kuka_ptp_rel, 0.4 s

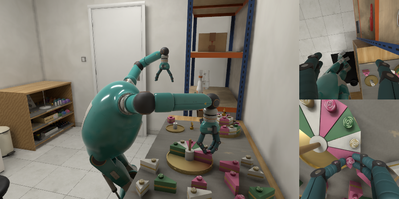R joints 112 117 -89 104 105 -85 5, 397 -518 87, 0 0 -100, 100 10 0, 14, tips 0 -16 145, 12 15 146, -12 15 146. L joints 148 94 -84 106 -57 113 12, 394 316 294, 0 1 -100, 80 -60 0, 126, tips 0 75 145, 12 -74 147, -12 -74 147. Torso joints 396. Base. Camera -10 -1277 541, 17 95 -25, 98 -17 -1

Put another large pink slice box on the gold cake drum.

R: PTP_REL {A1 0.65, A2 -0.59, A3 2.06, A4 -1.21, A5 0.52, A6 -2.76, A7 0.35}
R: GRIP(35.0)
R: SET_thumb({thumb_x 0.0, thumb_y -9.9, thumb_z 0.0})
R: SET_index({index_x 0.0, index_y 9.0, index_z 0.0})
R: SET_middle({middle_x 0.0, middle_y 8.7, middle_z -0.1})
L: PTP_REL {A1 -0.07, A2 0.00, A3 -0.03, A4 0.01, A5 -0.03, A6 -0.06, A7 -0.03}
